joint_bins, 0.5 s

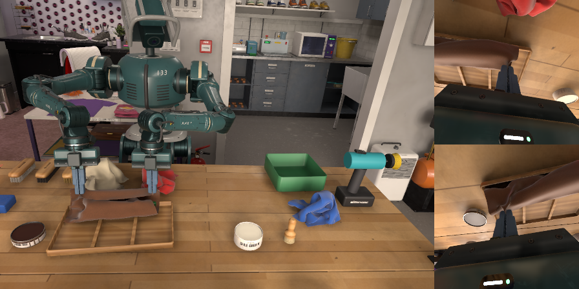R joints 93 22 -94 69 83 -76 40, 620 -112 102, 27 4 -96, -16 99 -1, 2. L joints 77 16 -67 71 64 -97 50, 584 88 88, 16 0 -99, -3 100 0, 2. Torso joints 397. Base. Camera 1351 229 604, -90 5 -43, 3 100 6

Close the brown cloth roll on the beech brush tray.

123 116 129 102 133 126 112 0 131 116 127 97 131 128 114 0 128 128 128 128
